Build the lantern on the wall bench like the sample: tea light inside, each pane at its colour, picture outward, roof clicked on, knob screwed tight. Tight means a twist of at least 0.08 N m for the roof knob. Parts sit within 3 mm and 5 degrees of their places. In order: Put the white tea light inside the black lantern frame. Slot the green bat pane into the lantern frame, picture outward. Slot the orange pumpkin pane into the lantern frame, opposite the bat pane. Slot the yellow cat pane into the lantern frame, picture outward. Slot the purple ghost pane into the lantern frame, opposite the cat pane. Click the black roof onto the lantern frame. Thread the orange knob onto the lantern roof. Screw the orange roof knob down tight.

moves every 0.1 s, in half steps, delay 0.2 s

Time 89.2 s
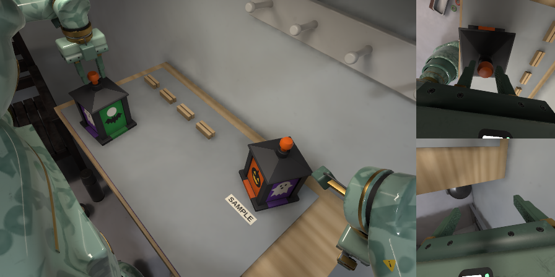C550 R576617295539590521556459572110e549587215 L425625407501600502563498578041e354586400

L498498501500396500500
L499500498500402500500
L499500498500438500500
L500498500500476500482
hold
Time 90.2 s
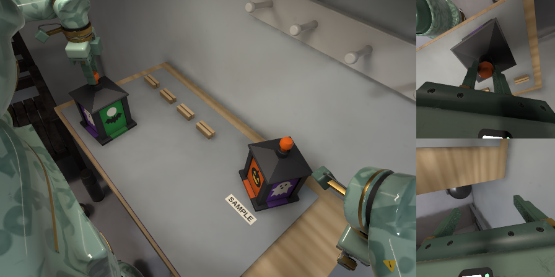C550 R575617295539590521556459572110e549587215 L425625408501600502513498599030e354587400

R500500500 L499502498500604500500
L499502498500606500500
L499502498501606502500
L500502500501606502500
L500504500500604500500
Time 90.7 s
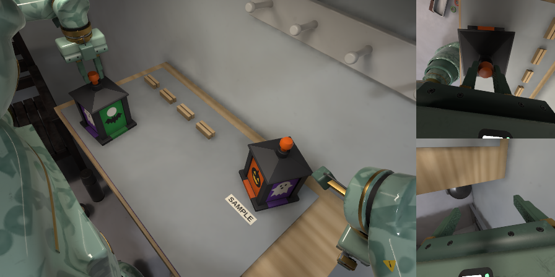C550 R576617295539590521556459572110e549587215 L425625408501600501590498543030e353586400

L499504498500604500500
L499504498501604502500
L499504498501604502500
L499504498501606502500
L499504498501606502500
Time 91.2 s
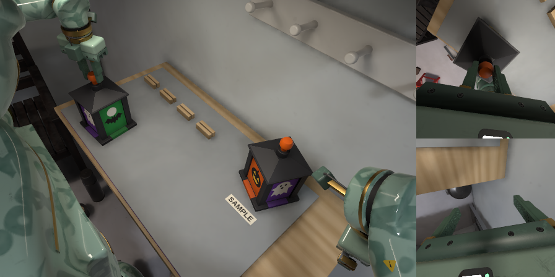C550 R576617295539590521556459572110e550587215 L425625408502600501580499440030e353586400

L499504498501604502500
L499504498501604502500
L499504498501606502500
L499504498501600502500
L499504498503574500500
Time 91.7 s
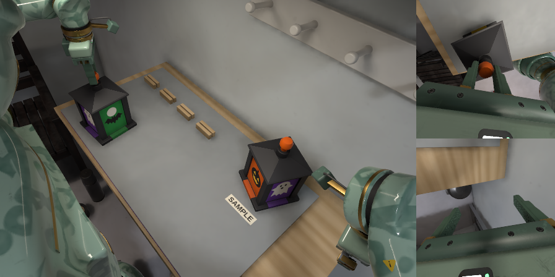C550 R576617295539590521556459572110e549587215 L425625407501600500493500400030e354586400

L500504500503548500500
L500504500503538500500
L500504500502536499500
L500504500502536499500
L499504498502540499500
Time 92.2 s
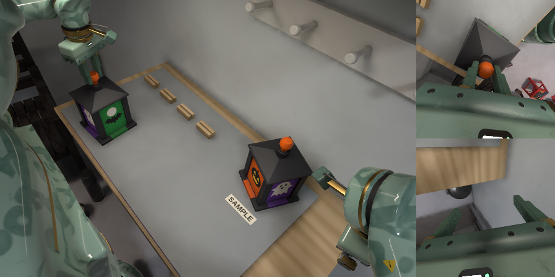C550 R576617295539590521556459572110e549587215 L425625407501600500453500412030e354586400

L500504500503564500500
L500504500503584500500
L500504500502560499500
hold
hold
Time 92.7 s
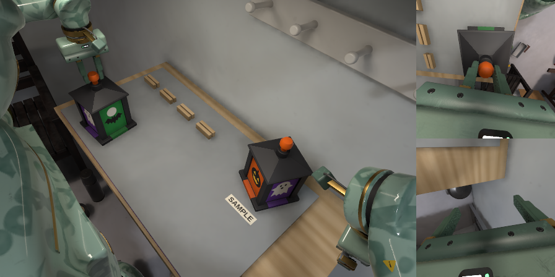C550 R576617295539590521556459572110e549587215 L425625408500600501415500448030e354587400

hold
L500504500500510500500
L500502500500528500500
L500502500502540499500
L499504498500544500500
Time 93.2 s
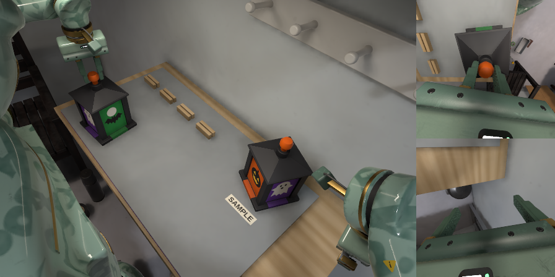C550 R576617295539590521556459572110e549587215 L425625408500600501408500461030e354587400

L500504500500544500500
L500504500499544498500
L500504500499544498500
L500502500500546500500
L500502500500536500500
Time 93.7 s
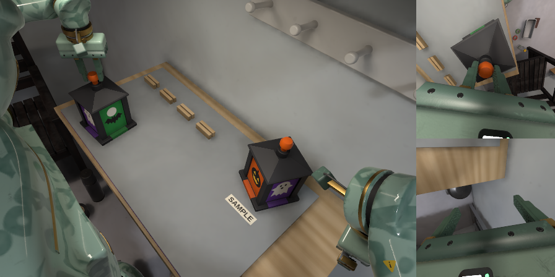C550 R576617295539590521556459572110e549587215 L425625408500600501400500497030e354586400

hold
hold
hold
hold
hold
